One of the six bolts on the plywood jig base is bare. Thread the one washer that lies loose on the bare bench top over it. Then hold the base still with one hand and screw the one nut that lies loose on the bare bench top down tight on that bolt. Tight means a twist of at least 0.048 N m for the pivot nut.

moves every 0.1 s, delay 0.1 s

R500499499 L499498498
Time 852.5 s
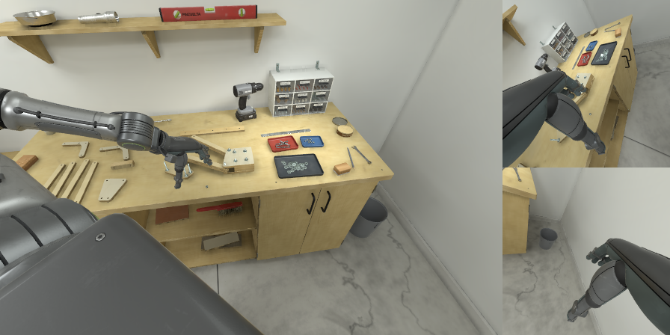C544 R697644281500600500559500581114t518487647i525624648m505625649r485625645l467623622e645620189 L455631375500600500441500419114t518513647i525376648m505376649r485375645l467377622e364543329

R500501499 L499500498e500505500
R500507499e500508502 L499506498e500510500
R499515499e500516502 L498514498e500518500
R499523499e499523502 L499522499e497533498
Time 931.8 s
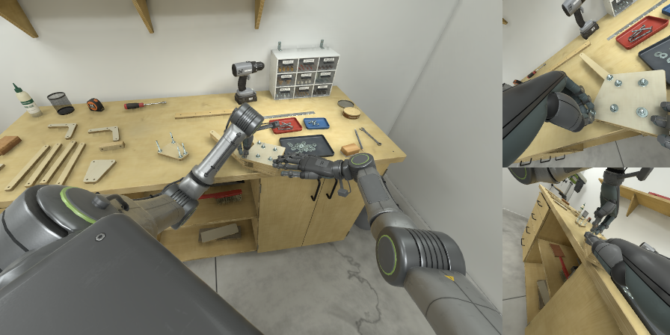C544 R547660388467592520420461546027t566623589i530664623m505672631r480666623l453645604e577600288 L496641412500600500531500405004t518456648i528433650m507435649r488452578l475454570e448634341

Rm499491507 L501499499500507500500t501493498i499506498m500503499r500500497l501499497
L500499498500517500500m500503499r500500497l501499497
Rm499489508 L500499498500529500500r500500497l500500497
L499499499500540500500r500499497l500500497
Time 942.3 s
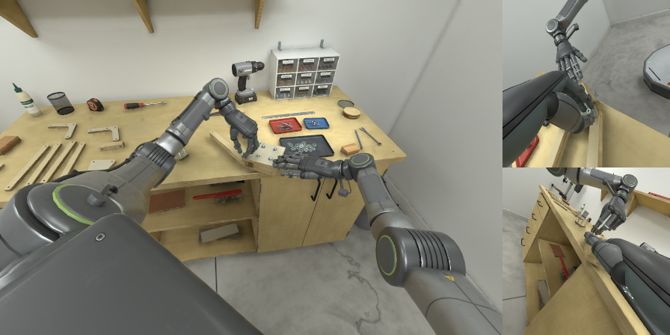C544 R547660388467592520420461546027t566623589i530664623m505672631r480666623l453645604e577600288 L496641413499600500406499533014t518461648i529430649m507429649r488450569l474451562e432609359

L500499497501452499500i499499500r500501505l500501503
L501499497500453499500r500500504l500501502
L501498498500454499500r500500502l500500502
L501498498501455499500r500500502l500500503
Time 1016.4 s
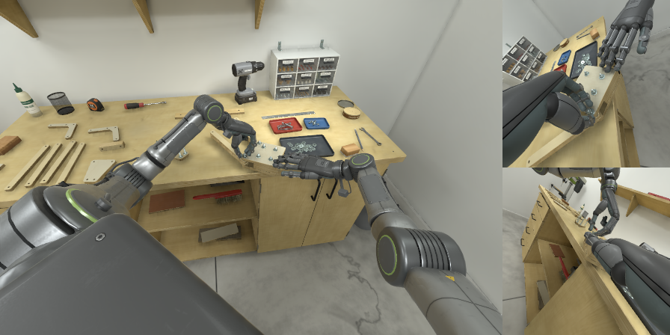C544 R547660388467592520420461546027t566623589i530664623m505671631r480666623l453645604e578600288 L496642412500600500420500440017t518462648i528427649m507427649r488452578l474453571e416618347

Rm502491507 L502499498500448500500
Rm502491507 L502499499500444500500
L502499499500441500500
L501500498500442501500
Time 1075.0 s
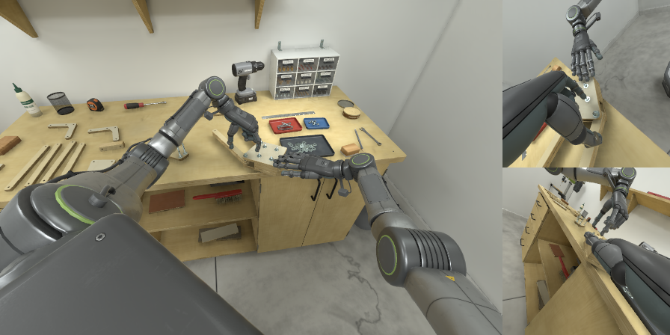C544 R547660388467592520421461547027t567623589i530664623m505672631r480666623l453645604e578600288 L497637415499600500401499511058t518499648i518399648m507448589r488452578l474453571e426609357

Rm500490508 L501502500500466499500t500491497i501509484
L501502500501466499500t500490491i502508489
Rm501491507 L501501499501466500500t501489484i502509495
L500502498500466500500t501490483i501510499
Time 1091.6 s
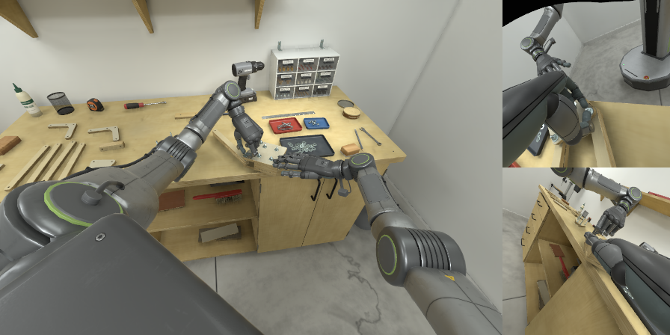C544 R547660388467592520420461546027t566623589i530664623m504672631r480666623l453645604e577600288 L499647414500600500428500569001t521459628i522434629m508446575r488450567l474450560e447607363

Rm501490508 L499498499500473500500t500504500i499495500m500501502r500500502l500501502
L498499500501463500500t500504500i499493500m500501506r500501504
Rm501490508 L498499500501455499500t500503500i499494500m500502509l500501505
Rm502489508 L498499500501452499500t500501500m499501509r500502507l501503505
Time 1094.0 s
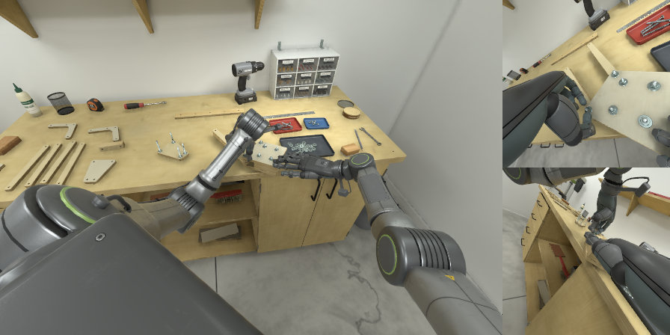C544 R547660388467592520420462546027t566623589i530664623m505673631r480666623l453645604e577600289 L496647414500600500544500410008t521463628i521425630m507449588r489452579l474454571e452636339

Li500501500
Rm501489508 Lt500496500i500505500
L500499500
L500499500500501500500t500496500i501505500
Rm501490508 L500499500500502500500t500497500i501505500
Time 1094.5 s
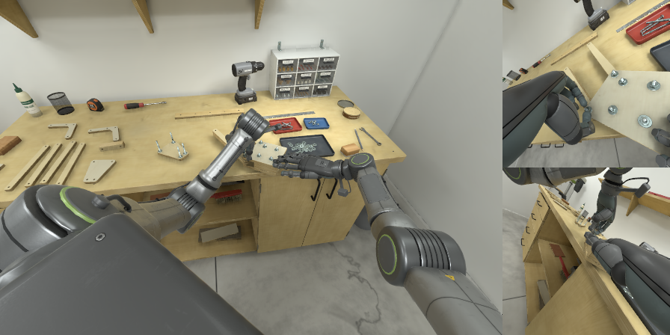C544 R547660388467592520420462546027t566623589i530664623m505672631r480666623l453645604e577600289 L496647414500600500544500410002t521459628i521429630m507449588r489452579l474454571e452636339

L500499500500508500500i501505500
Rm501491508 L500499500500514500500t500503500i500505500
L500499500500522500500t500500499i500501499
Rm501489508 L500499500500529500500t500496498i500503498m500499498r500500498l501500498
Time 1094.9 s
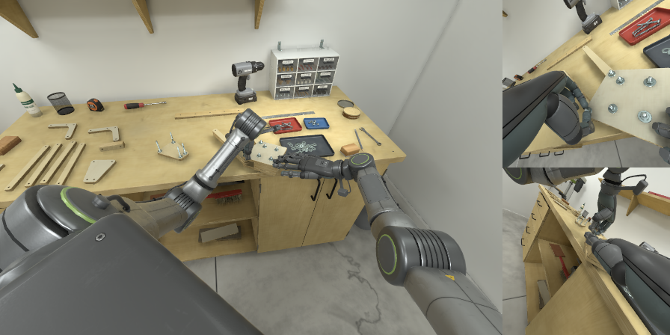C544 R547660388467592520420462547027t566623589i530664623m505673631r480666623l453645604e577600289 L496647414500600500534500406001t521460628i522433631m507449588r489452579l474454571e450636340

Rm501490508 L500499499500533500500m500500497r500500496l501500497
L500499500500535499500i501504498m500500496
Rm501490508 L501499500500536499500t501496499m500500496r500500497l500500497
L501499500500536499500i501505498m500500496r500500497l500499497
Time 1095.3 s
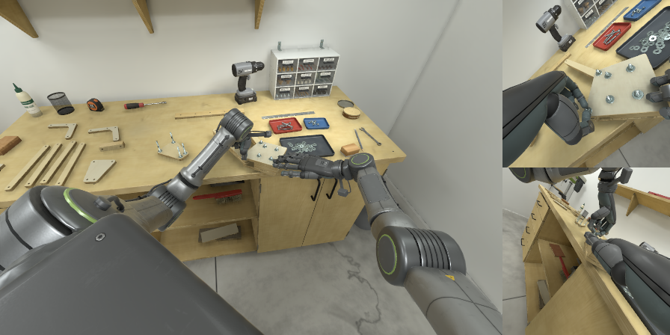C544 R547660388467592520420462547027t566623589i530664623m505673631r480666623l453645604e577600289 L496647415499600500495500400000t521458627i522434630m507448584r489452575l475454568e438634340

Rm501490507 L501499500500536499500t501495498m500500496r499500497
L501500500500535499500t501494497i501506497m500500496r499500497l501499497
L501500500500535499500t500493497m500500496r500499497
Rm501489508 L501500499500535499500r500499497l500499497
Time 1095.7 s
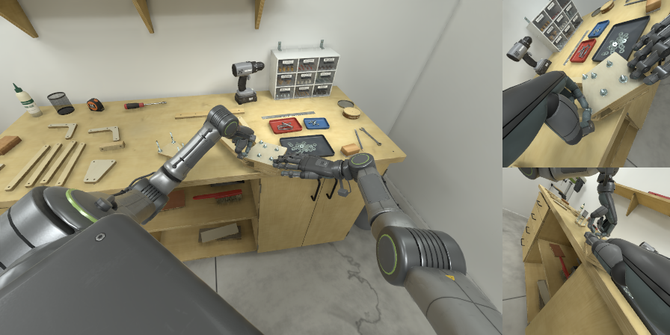C544 R547660388467592520420462547027t566623589i530664623m505672631r480666623l453645604e578600289 L497647415499600500454499411000t521458628i522434630m508448579r488452571l475452564e426628342

Rm501490508 L501500499500536499500m500499497r500499497
L501500499500536499500
Rm501491507 L501500499500535499500m500499498r500499498l500499499
L501500499500535499500
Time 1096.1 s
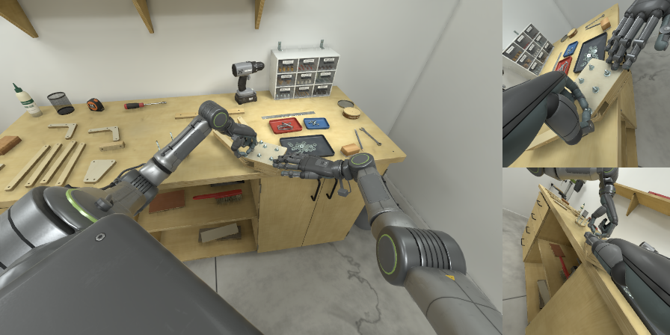C544 R547660388467592520420462547027t566623589i530664623m505672630r480666623l453645604e578600289 L497647415499600500418500443000t521458628i522434630m508447575r488451568l474451562e419621346

Rm501491507 L502500499500535499500
L502500499500536500500m500499500r499498499
Rm501492507 L502500499500536500500
L502500499500536500500
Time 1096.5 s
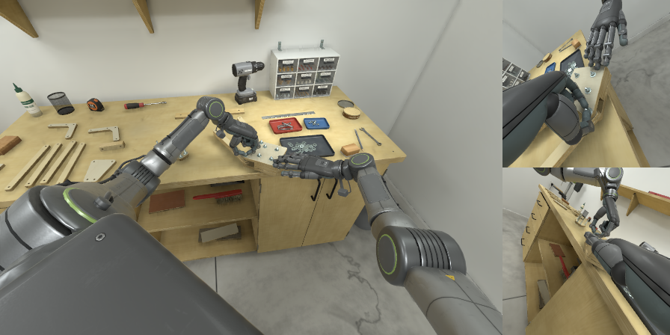C544 R547660388467592520420462547027t566623589i530664623m505673630r480666623l453645604e578600289 L498647415500600500403500477000t521458628i522434630m508446575r488449567l474451561e421618350

L502500499499535500500
Rm501490508 L502500499499535500500
Rm501489509 L502500498499535500500
L502500498500536500500
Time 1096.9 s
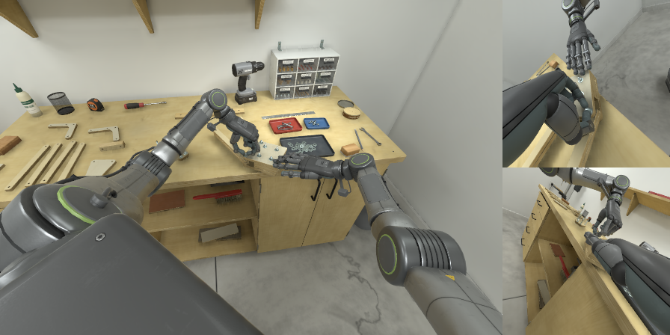C544 R547660388467592520420462547028t566623589i530664623m505673630r480666623l453645604e578600289 L498647415500600500402500519000t521458628i522434630m508446575r488449567l474451561e429614355

L502500498500536500500
Rm500490508 L502500498500535501500
L502500497500531501500
L502500497499525501500
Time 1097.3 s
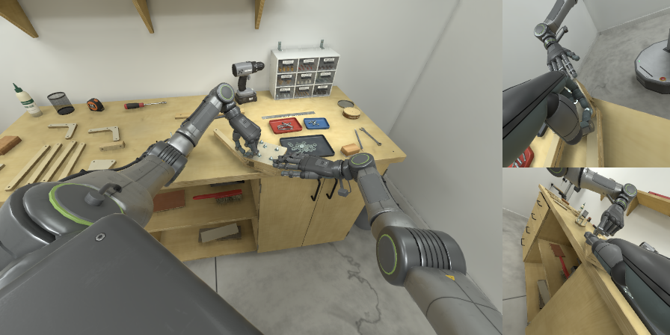C544 R547660388467592520420462547027t566623589i530664623m505673631r480666623l453645604e578600289 L498647415501600501418500558000t521458628i522434630m508446575r488449567l474451561e440609361

Rm500490507 L502500497499516501500
Rm500491507
Rm500490507 L502500498500503501500
Rm500489509
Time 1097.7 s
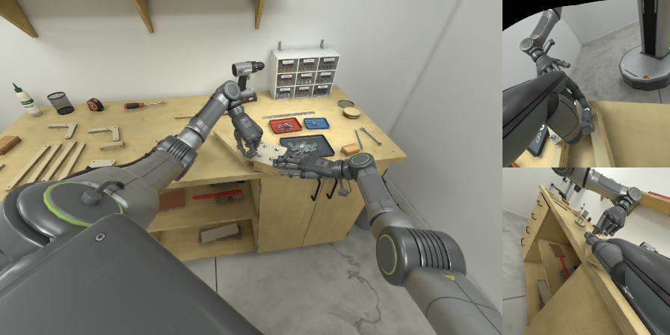C544 R547660388467592520420462546027t566623589i530664623m505673631r480666623l453645604e578600288 L498647414501600500430501572000t521458628i522434630m508446575r488449567l474451561e447606363

hold
Rm500489508
Lt500495498i500504498
L501499498500499500500t500499500i500501500
Rm501489508 L501499499500497501500t500501500i500499500
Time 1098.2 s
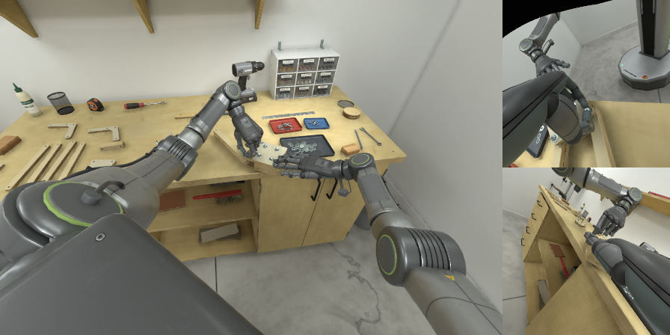C544 R547660388467592520420462546027t566623589i530664623m504672631r480666623l453645604e578600289 L499647414501600500431500572000t521458628i522434630m508446575r488449567l474451561e448606364

Rm502490508 L501499499500495501500
Rm502491507 L501499499500490501500t500502500i500498500
Rm501492507 L500498499500482500500i500498500
L499498499500473500500t500504500i500496500
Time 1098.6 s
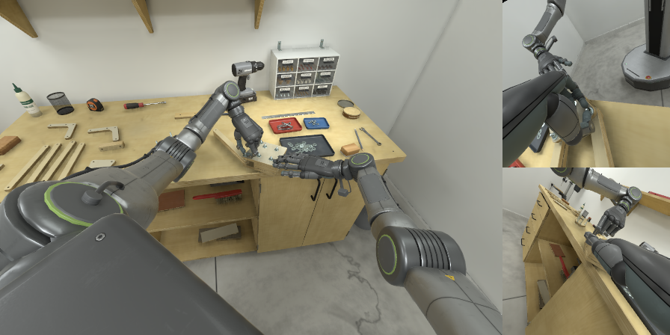C544 R547660388467592520420462546027t566623589i530664623m506673630r480666623l453645604e577600288 L499647414500600500425500566002t521460628i522433630m508446575r488449567l474451561e446607363

L498498499500463500500t500504500i499493500m500501505r500502503l500501502
Rm499490508 L498498499501455499500t500503500m500502508r501503504l501502506
Rm499489509 L498498499501452499500t500501500m500502509r500502507l500501505
L498499499501452499500t500499500m500500507l500501502
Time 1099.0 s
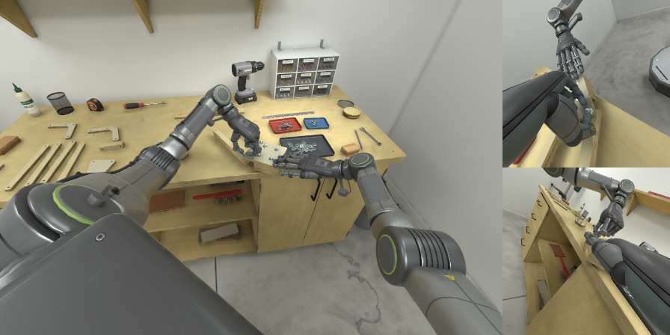C544 R547660388467592520420462546027t566623589i530664623m505673630r480666623l453645604e577600288 L498647415499600500404499527009t521463628i521426630m508448581r488451570l474452565e435611358

L499499499500453499500m500500505r500500503l500500502
L499499499500454499500r500500502
Rm501491507 L499499499501454499500m500500502r500500502l501500502
L499499499501455499500r500500502l501500502
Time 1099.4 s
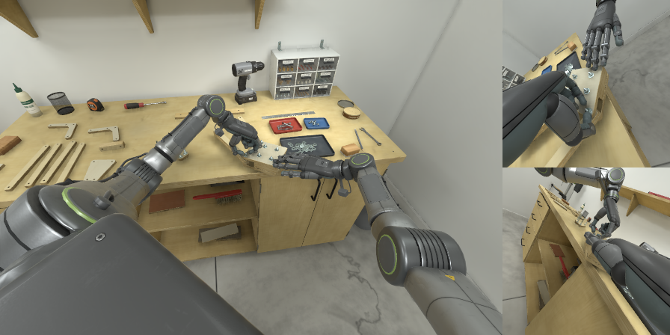C544 R547660388467592520420461546027t566623589i530664623m504672631r480666623l453645604e578600289 L498647415499600499404499472008t521462628i521425630m508448587r488452575l474452567e422617351

Rm502491506 L499499498501455499500r500500502
Rm502492506 L499499498501454499500r500500502l500500502
Rm502491507 L499499498501451500500
Rm502489508 L499499497501449500500r500501501l501501501
